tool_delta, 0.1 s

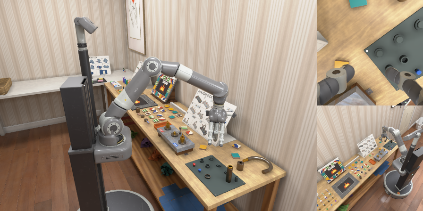R 330 664 1117, -2 100 -3, -25 -4 -97, 49, tips 0 -37 176, 30 124 158, 0 35 178, -30 123 158. Base. Camera 822, -1 39 92, 100 1 0

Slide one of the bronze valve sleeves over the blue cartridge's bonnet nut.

R544523516501501489501t500500500i500502499m500500500r500502499 B500500500
